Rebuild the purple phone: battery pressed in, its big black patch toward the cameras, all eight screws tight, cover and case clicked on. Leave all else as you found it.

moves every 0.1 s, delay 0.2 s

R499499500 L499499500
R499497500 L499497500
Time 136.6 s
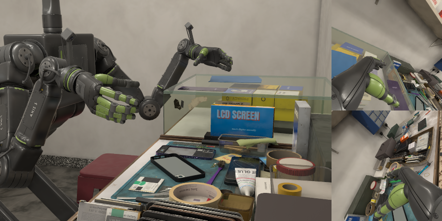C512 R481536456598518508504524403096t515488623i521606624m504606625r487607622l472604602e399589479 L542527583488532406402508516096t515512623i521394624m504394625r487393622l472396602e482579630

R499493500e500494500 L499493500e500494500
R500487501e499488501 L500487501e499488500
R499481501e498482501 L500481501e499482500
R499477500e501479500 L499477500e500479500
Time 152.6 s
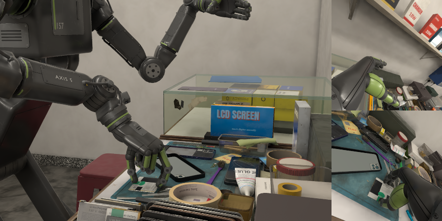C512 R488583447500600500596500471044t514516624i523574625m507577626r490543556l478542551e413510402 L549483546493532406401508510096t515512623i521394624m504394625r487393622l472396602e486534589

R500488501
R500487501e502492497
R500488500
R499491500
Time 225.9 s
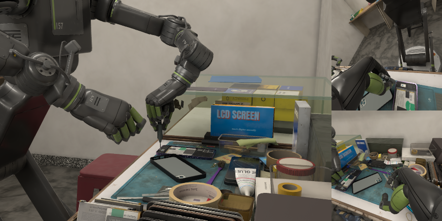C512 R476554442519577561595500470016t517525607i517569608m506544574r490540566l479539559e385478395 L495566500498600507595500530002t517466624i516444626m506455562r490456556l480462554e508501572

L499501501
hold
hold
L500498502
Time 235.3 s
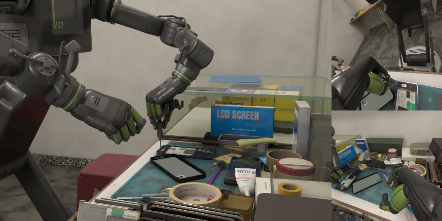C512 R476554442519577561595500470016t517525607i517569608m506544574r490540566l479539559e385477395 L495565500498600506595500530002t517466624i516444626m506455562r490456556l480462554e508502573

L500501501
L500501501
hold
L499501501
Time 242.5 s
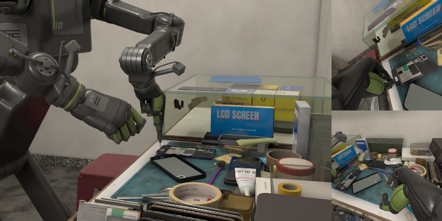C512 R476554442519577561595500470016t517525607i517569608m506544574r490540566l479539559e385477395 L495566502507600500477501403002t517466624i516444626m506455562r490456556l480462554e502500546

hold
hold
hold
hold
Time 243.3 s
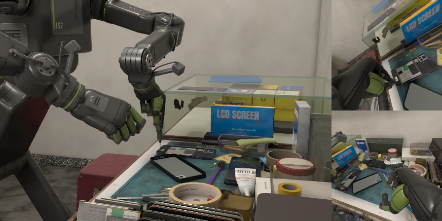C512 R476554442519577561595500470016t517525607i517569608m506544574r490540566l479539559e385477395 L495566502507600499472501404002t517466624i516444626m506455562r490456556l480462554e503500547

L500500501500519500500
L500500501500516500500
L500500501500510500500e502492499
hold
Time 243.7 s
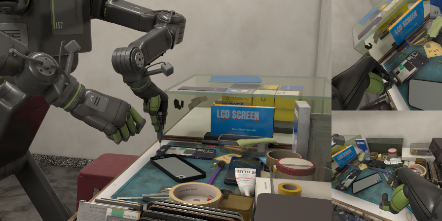C512 R476554442519577561595500470016t517525607i517569608m506544574r490540566l479539559e385477395 L495566502506600498447501415002t517466624i516444626m506455562r490456556l480462554e504497548

hold
hold
hold
hold
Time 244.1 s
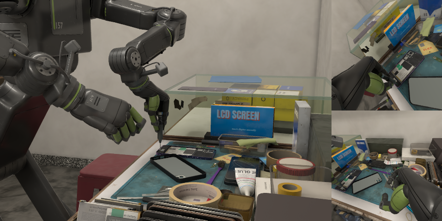C512 R476554442519577561595500470016t517525607i517569608m506544574r490540566l479539559e385477395 L495566502506600498442502419002t517466624i516444626m506455562r490456556l480462554e504495548

hold
hold
hold
hold
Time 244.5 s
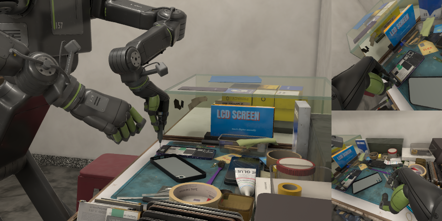C512 R476554442519577561595500470016t517525607i517569608m506544574r490540566l479539559e385477395 L495566502506600498442502419002t517466624i516444626m506455562r490456556l480462554e504495548

hold
hold
L500500501499506500500e501492498
L500500501499513500500
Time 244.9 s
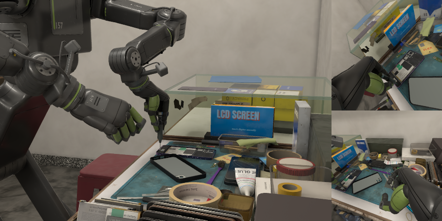C512 R476554442519577561595500470016t517525607i517569608m506544574r490540566l479539559e385477395 L495566502506600498442502419002t517466624i516444626m506455562r490456556l480462554e504495548

L500500501500518500500e503483498
L500500501500520500500
L500500501500519500500
L500500502500515500500
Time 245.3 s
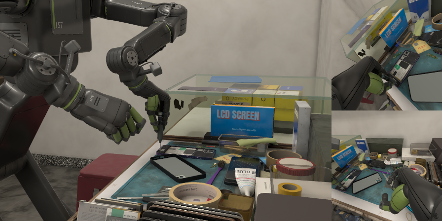C512 R476554442519577561595500470016t517525607i517569608m506544574r490540566l479539559e385477395 L495566502505600496427501432002t517466624i516444626m506455562r490456556l480462554e506489548

L500499502500509500500
hold
hold
hold
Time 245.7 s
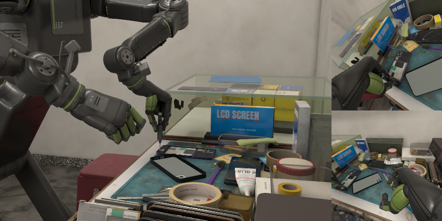C512 R476554442519577561595500470016t517525607i517569608m506544574r490540566l479539559e385477395 L495566502504600495415501447002t517466624i516444626m506455562r490456556l480462554e507487549

hold
hold
hold
hold
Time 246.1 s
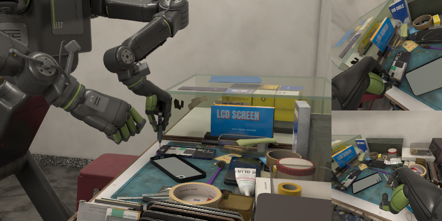C512 R476554442519577561595500470016t517525607i517569608m506544574r490540566l479539559e385477395 L495566502504600495415501447002t517466624i516444626m506455562r490456556l480462554e507487549

hold
hold
hold
L500500501500506500500
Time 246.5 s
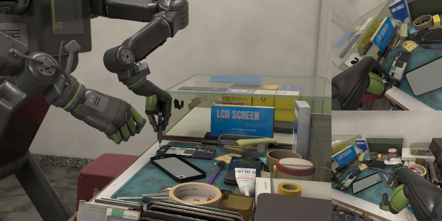C512 R476554442519577561595500470016t517525607i517569608m506544574r490540566l479539559e385477395 L495566502504600495415501447002t517466624i516444626m506455562r490456556l480462554e507487549

L500500501500513500500
L500499502500518500500
L500499502500520500500
L500500501500519500500
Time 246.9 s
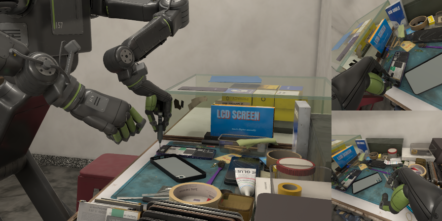C512 R476554442519577561595500470016t517525607i517569608m506544574r490540566l479539559e385477395 L495566502504600495411501455002t517466624i516444626m506455562r490456556l480462554e507485550

L500500501500515500500e503498509
L500499501500509500500
hold
hold
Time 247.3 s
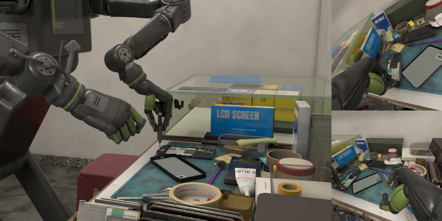C512 R476554442519577561595500470016t517525607i517569608m506544574r490540566l479539559e385477395 L496566502502600494402501482002t517466624i516444626m506455562r490456556l480462554e509482554

hold
hold
L500500502500506500500e502505508
L500500502500513500500e503507514
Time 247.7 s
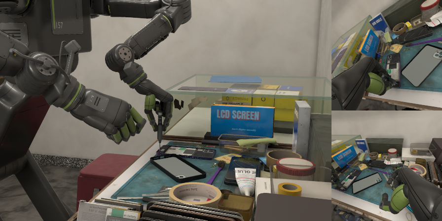C512 R476554442519577561595500470016t517525607i517569608m506544574r490540566l479539559e385477395 L496566502502600494401501483002t517466624i516444626m506455562r490456556l480462554e509482554

L500499502499518500500e504505519
L499499501499520500500e504505521
L499500501500519500500
L500499500500516500500
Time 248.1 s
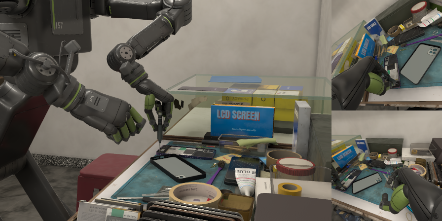C512 R476554442519577561595500470016t517525607i517569608m506544574r490540566l479539559e385477395 L496566502501600494400501500002t517466624i516444626m506455562r490456556l480462554e510484560

L500499501500509499500
hold
hold
hold
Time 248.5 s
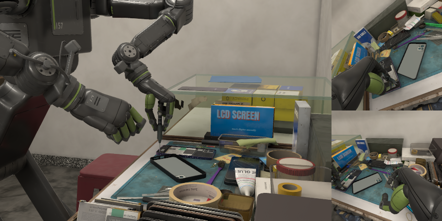C512 R476554442519577561595500470016t517525607i517569608m506544574r490540566l479539559e385477395 L496566502500600494402501522002t517466624i516444626m506455562r490456556l480462554e511482565

hold
hold
hold
hold
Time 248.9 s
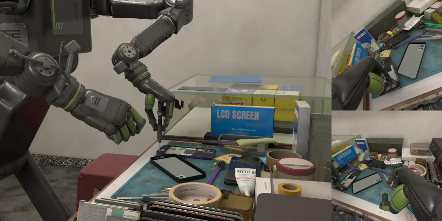C512 R476554442519577561595500470016t517525607i517569608m506544574r490540566l479539559e385477395 L496566502500600494402501522002t517466624i516444626m506455562r490456556l480462554e511482565

hold
L500498501
L500495501
L499493501
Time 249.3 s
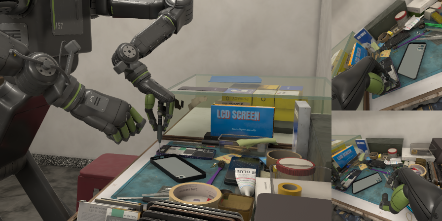C512 R476554442519577561595500470016t517525607i517569608m506544574r490540566l479539559e385477395 L496566502500600494402501522002t517466624i516444626m506455562r490456556l480462554e511482565

L499493501500499500500
L499495501500493500500
L499497500499484500500
L498499501500475500500
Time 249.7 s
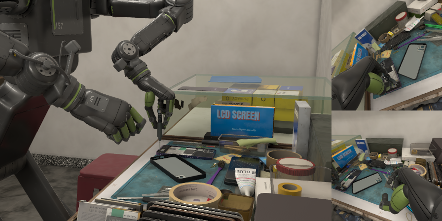C512 R476554442519577561595500470016t517525607i517569608m506544574r490540566l479539559e385477395 L496564502500600494402501521002t517466624i516444626m506455562r490456556l480462554e512481565

L498499501500466500500
L498498501500456500500
L498498501500449500500e489516471
L497499501500447500500e489500467
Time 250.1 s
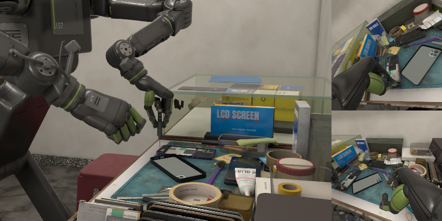C512 R476554442519577561595500470016t517525607i517569608m506544574r490540566l479539559e385477395 L496563502503600494402501478002t517466624i516444626m506455562r490456556l480462554e509490556

L498498500500446500500
L498498500500445500500e489525488
L498499501500445500500e491525494
L499500502500446500500
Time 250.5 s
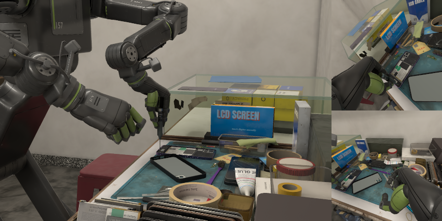C512 R476554442519577561595500470016t517525607i517569608m506544574r490540566l479539559e385477395 L495563502506600498448501415002t517466624i516444626m506455562r490456556l480462554e504495547

L499499500500446500500e497506499
L499500500500446500500
L500499499500446499500e504497507
L500501500500446499500e508491513
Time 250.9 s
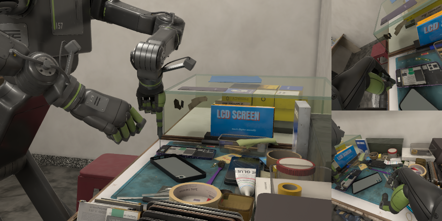C512 R476554442519577561595500470016t517525607i517569608m506544574r490540566l479539559e385477395 L494563502506600503526502404002t517466624i516444626m506455562r490456556l480462554e502500547

L501500499499445499500
L501500500499445500500
L500500501499447500500
L501500500499454499500
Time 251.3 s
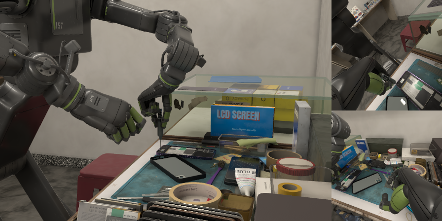C512 R476554442519577561595500470016t517525607i517569608m506544574r490540566l479539559e385477395 L495563501502600507588501453002t517466624i516444626m506455562r490456556l480462554e506500556

L500500500500461500500
L500500501500470500500
L500499501499479500500
L500499501499489500500
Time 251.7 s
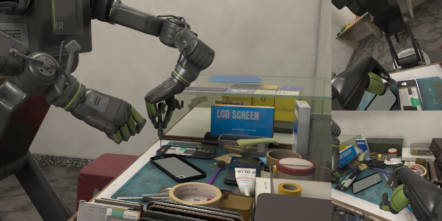C512 R476554443519577561595500470016t517525607i517569608m506544574r490540566l479539559e385477395 L495564500498600507599501510002t517466624i516444626m506455562r490456556l480462554e508502567

hold
hold
hold
L499501501
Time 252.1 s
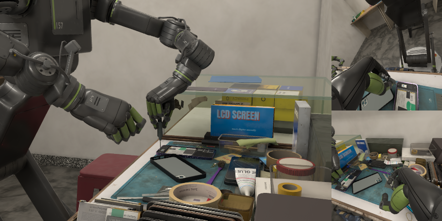C512 R476554442519577561595500470016t517525607i517569608m506544574r490540566l479539559e385477395 L495564500496600506595502530002t517466624i516444626m506455562r490456556l480462554e508503573

L499503501
L499503501
L499502501
L499502501
hold
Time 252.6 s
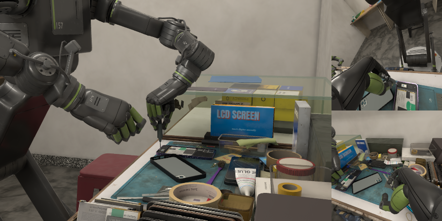C512 R476554442519577561595500470016t517525607i517569608m506544574r490540566l479539559e385477395 L495565500496600506595502530002t517466624i516444626m506455562r490456556l480462554e508504573

L499501501
hold
hold
L500501502
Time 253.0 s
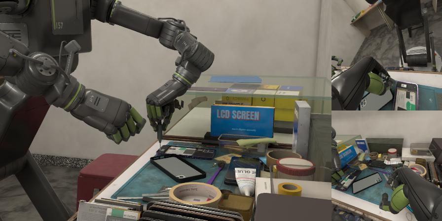C512 R476554442519577561595500470016t517525607i517569608m506544574r490540566l479539559e385477395 L495566500496600506595502530002t517466624i516444626m506455562r490456556l480462554e507504573

hold
hold
L499501502500506500500
L499501502500513500500
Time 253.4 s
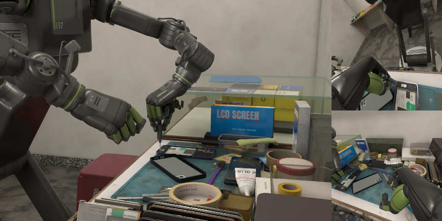C512 R476554442519577561595500470016t517525607i517569608m506544574r490540566l479539559e385477395 L495566500497600506595502530002t517466624i516444626m506455562r490456556l480462554e507504573

L499501501500518500500
L499501501500521500500
L499501502500523500500
L499501502500523499500
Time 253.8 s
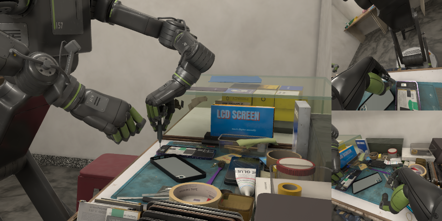C512 R476554442519577561595500470016t517525607i517569608m506544574r490540566l479539559e385477395 L495566500497600506599502514002t517466624i516444626m506455562r490456556l480462554e507503568

L499501502500523499500
L499501503500523500500
L499501503500522500500
L499501502500522500500
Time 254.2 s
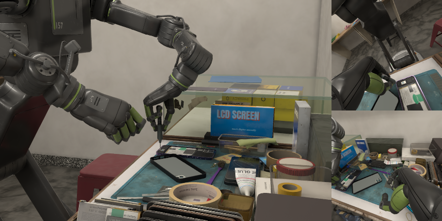C512 R476554442519577561595500470016t517525607i517569608m506544574r490540566l479539559e385477395 L495566500500600506598501481002t517466624i516444626m506455562r490456556l480462554e506502560

L500501502501523500500
L500501502501523500500
L499501502500523500500
L499501503500522500500
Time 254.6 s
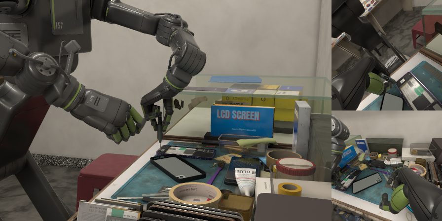C512 R476554442519577561595500470016t517525607i517569608m506544574r490540566l479539559e385477395 L494566501502600506587502450002t517466624i516444626m506455562r490456556l480462554e505500553

L500501502500520499500
L500501502500516500500
L499501502500509500500
L499501502500504500500
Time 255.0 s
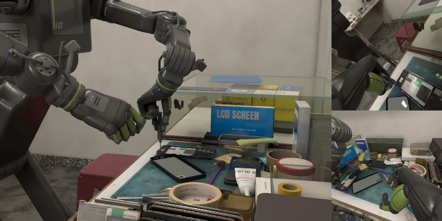C512 R476554442519577561595500470016t517525607i517569608m506544574r490540566l479539559e385477395 L495566501504600506567501426002t517466624i516444626m506455562r490456556l480462554e504498548

hold
hold
hold
hold
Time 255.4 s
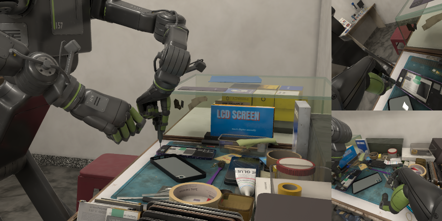C512 R476554442519577561595500470016t517525607i517569608m506544574r490540566l479539559e385477395 L494566501504600505560502420002t517466624i516444626m506455562r490456556l480462554e503498547

hold
hold
hold
hold
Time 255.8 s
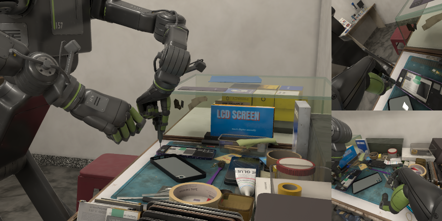C512 R476554442519577561595500470016t517525607i517569608m506544574r490540566l479539559e385477395 L494566501504600505560502420002t517466624i516444626m506455562r490456556l480462554e503498547

hold
hold
L499501501500506500500
L499501501500513500500
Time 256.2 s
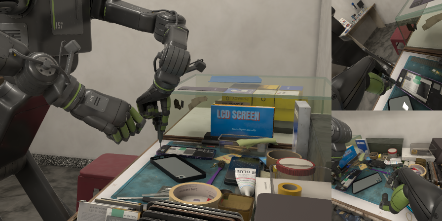C512 R476554442519577561595500470016t517525607i517569608m506544574r490540566l479539559e385477395 L494566501504600505560502420002t517466624i516444626m506455562r490456556l480462554e503498547

L499501502500518500500e497502496
L500501502500521500500e496508498
L500501502500522500500
L499501502500523500500
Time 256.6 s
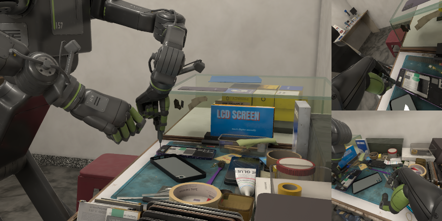C512 R476554442519577561595500470016t517525607i517569608m506544574r490540566l479539559e385477395 L495566502505600504543502410002t517466624i516444626m506455562r490456556l480462554e502499546

L499500502500523500500e498500497
L499501502500523500500e498506501
L500501502500522500500
L499500502500522500500e499504501
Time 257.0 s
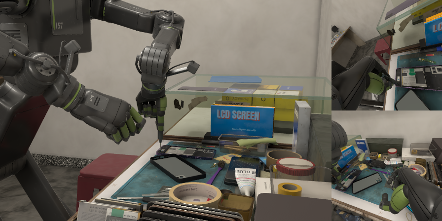C512 R476554442519577561595501470016t517525607i517569608m506544574r490540566l479539559e385477395 L495566502506600502511502401002t517466624i516444626m506455562r490456556l480462554e502499545

L500500502500522500500e499505502
L500501502500523500500
L500501502500523500500e502500503
L500500501500522500500
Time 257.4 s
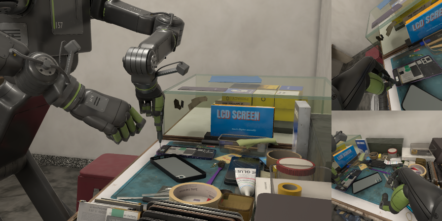C512 R476554442519577561595500470016t517525607i517569608m506544574r490540566l479539559e385477395 L495566502507600500479501402002t517466624i516444626m506455562r490456556l480462554e502500546

L500500502500519500500
L500500502500516500500e503489500
L500500501500510500500
hold
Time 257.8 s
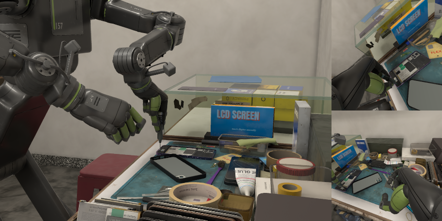C512 R476554442519577561595500470016t517525607i517569608m506544574r490540566l479539559e385477395 L495566502506600498451501413002t517466624i516444626m506455562r490456556l480462554e504497548

hold
hold
hold
hold
